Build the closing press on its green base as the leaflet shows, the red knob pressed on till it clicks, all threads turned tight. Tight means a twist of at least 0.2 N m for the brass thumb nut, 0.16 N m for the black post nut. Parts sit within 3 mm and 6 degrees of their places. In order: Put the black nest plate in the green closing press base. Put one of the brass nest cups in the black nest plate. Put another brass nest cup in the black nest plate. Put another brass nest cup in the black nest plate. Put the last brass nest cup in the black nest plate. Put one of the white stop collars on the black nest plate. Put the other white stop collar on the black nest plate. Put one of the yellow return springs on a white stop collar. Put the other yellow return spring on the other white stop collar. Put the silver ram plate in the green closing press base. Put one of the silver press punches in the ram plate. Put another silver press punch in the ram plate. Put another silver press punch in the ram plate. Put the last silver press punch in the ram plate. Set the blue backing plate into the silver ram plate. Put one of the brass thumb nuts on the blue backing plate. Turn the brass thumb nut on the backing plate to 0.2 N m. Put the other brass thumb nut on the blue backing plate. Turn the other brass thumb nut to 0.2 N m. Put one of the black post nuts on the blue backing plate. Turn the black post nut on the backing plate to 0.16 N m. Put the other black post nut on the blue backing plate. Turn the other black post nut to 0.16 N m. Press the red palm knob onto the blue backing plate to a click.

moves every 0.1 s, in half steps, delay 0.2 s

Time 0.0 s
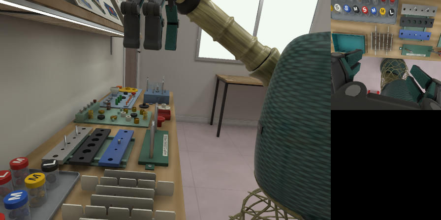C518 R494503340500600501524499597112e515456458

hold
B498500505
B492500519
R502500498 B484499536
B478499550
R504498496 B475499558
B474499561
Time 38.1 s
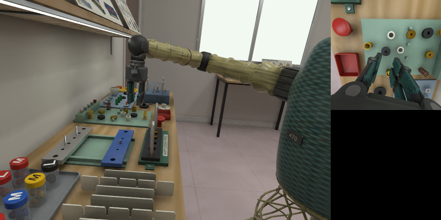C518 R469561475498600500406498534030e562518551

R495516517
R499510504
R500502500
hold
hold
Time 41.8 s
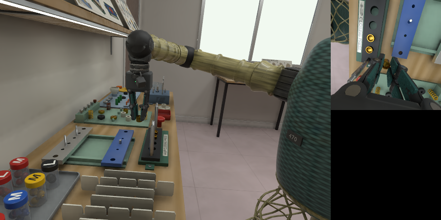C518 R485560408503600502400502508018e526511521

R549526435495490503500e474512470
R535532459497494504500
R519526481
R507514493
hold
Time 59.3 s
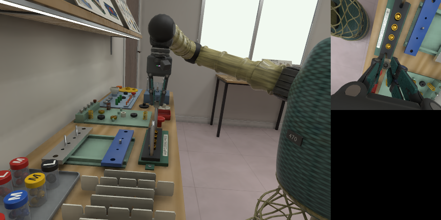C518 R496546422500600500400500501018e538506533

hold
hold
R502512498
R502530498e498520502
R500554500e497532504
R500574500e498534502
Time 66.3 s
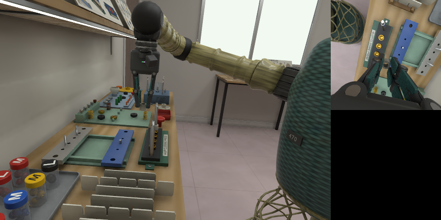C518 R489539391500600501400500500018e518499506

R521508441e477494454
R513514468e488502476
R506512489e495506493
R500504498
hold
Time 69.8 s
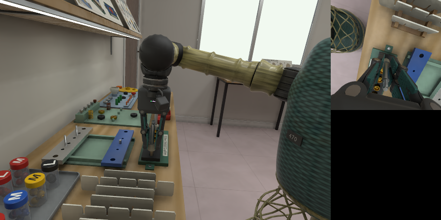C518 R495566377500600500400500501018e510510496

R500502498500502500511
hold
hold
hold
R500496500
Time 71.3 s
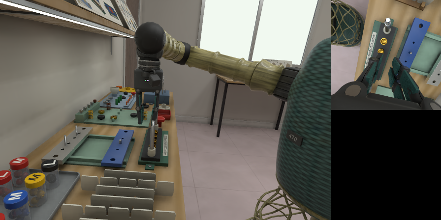C518 R486554405503600499400503501027e526508520

R487506625e573516576
R499512625502500502500e581520577
R508520621503500505500e586520574
R512526609501502504500e583524565
R510534582501502504500
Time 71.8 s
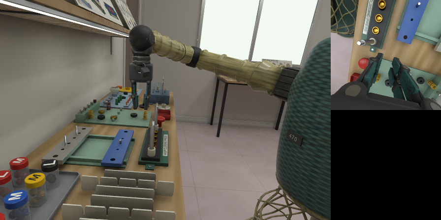C518 R481555442502600500400502501027e547513541

R506538554502500502500
R504528525
R501514508
R500506500
hold
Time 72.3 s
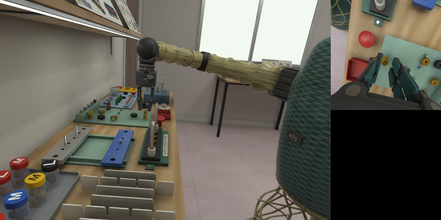C518 R483563456500600500400500502027e557517549

hold
hold
hold
R502510502
R503522505
R502522502
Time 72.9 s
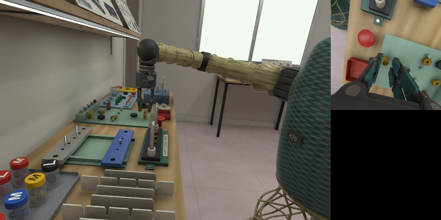C518 R483565456500600500400500502027e558517549

R500514500
R500506498
hold
R500498498500500502484
hold
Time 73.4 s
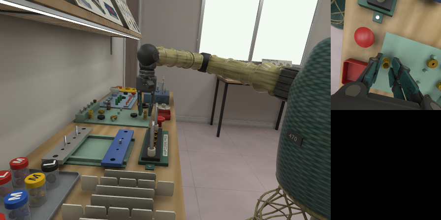C518 R483568456500600500400500502027e558518549

R500500500500500500500
R500500500
hold
hold
R500488498
R503474496
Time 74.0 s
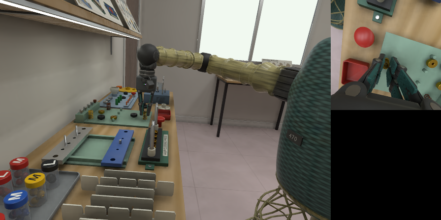C518 R483568456500600500400500502015e558518549

R506456487e493490495
R510442475e485484490
R517430454e473472480
R523422433e458468469
R529422419e451464462
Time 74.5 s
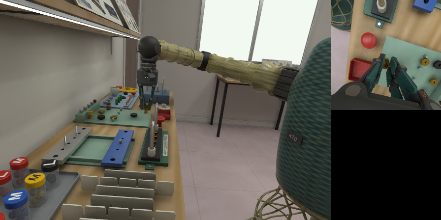C518 R485555451500600500400500502015e555514547

R531428416e450462458
R529438417
R526450423
R522472437
R517496452e473492476
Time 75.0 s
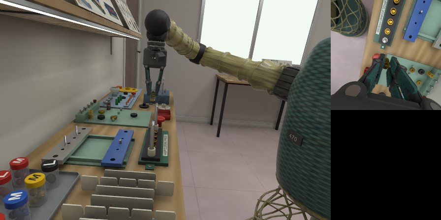C518 R493538431500600501400500502015e542503536

R510508473
R503508490
R502504498
hold
hold
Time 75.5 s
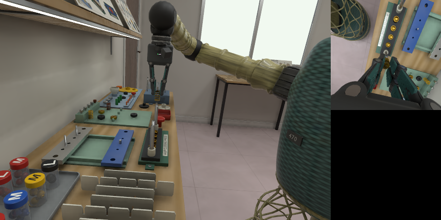C518 R496537422500600500400500502015e538502532

hold
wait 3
R500502498
R501506496
R499510496
R498510498
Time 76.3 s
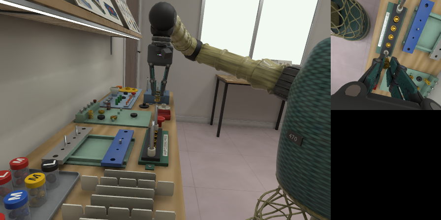C518 R496538422500600500400500502015e538502532

R500510500
R500510500
R500512498
R500512498
R502510500
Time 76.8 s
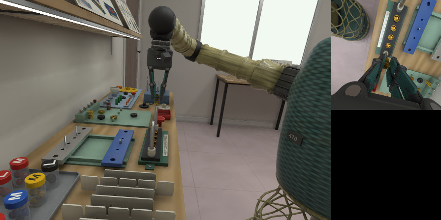C518 R496541421500600500400500502015e538503532

R502508500
hold
hold
R500500498
hold
hold
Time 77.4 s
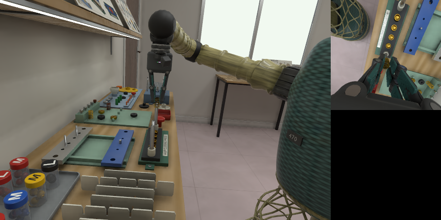C518 R496543422500600500400500502015e538504532

R500508500
R500520500e498516502
R500540498e497524504
R500558498e499524504
R500558500e501526506
R500546500
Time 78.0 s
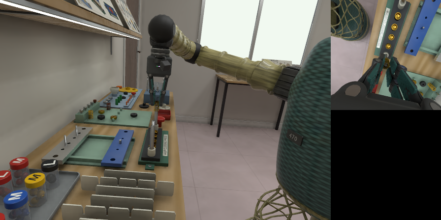C518 R496550421500600500400500502015e538508533

R500530498
R500516498
hold
R502500500500500500515
hold
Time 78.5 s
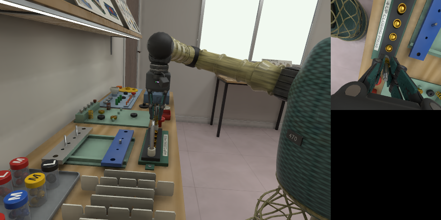C518 R496559421500600500400500502015e538511533

hold
hold
hold
R500488500
R499474504500502500500
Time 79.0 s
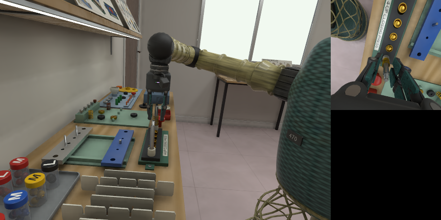C518 R496559422500600500400500502030e538511534

R501468520498508502500
R502468543495516503497e540502532
R491482559495528503500e549508540
R474500565497540504500e547510538
R451514555497548504500e529512523
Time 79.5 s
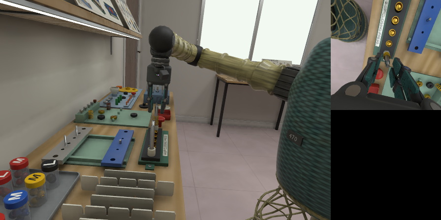C518 R496552428498600498401499511027e546510540

R434524545500554502500e507512507
R424532531500558502500e491510495
R418534522500558502500e478508484
R414532517501556504500e471508479
R411530513501556504500e466506474
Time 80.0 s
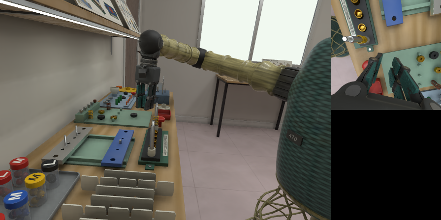C518 R477559442495600498421498562027e547513541

R407524510500558500500e459506467
R403518509500558498500e453500460
R401510509501556494500e447496451
R404498507499554494500e445494447
R415490503499546496500e456494455
